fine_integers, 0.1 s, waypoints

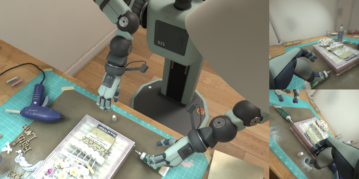R 488 -29 81, -1 0 -100, 100 7 -1, 26, tips 12 20 104, 18 59 105, 3 59 105, -10 59 102. L 562 178 85, 6 -71 -70, -99 3 -11, 46, tips 13 -10 104, 20 -68 105, 5 -68 105, -9 -34 56. Camera 830 290 722, -53 -35 -77, -54 84 -1
48824,-2906,8098,-21446,-22927,103,2635,1248,1997,10438,1762,5895,10543,343,5888,10481,-1040,5941,10225,56171,17790,8507,17127,-18519,8373,4553,1265,-1016,10425,1963,-6833,10531,519,-6825,10502,-867,-3395,5574

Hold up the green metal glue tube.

48898,-2956,6630,-21436,-22898,-1,2653,1216,2018,10438,1760,5915,10547,343,5942,10507,-1044,5961,10230,56106,17769,7006,17224,-18466,8424,4562,1280,-1002,10425,1960,-6853,10532,517,-6840,10481,-865,-3395,5584
